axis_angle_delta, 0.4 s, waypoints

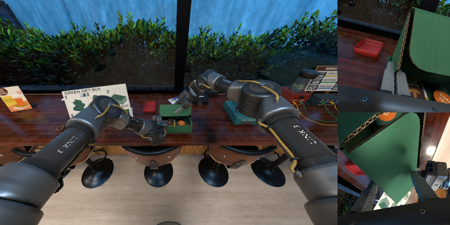R 729 -50 193, 15 58 -80, -98 -3 -20, 64. L 724 65 114, 99 2 -16, 2 -100 0, 2. Base. Head 0 40. Camera 135 0 651, 77 0 -64, 0 -100 0

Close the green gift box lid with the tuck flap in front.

right position: 0.4 0.0 -0.7; rotation: -0.69 0.71 -0.11 0.5; gripper: 4.8
left position: -0.1 -0.1 0.0; rotation: -0.83 -0.35 -0.43 1.1; gripper: 0.0
base: 0.0 0.0 0.0
